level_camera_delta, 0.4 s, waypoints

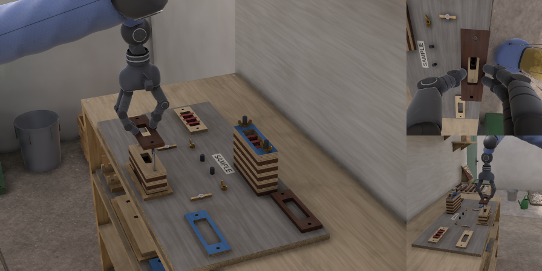R -186 826 1637, 0 100 1, -94 0 -35, 33, tips 0 -28 177, 15 28 178, -15 28 179. Base. Camera 1025, -1 47 88, 100 3 0

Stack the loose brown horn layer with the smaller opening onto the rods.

R500505500500500500485t500529488i500479493m500477492 B500500500
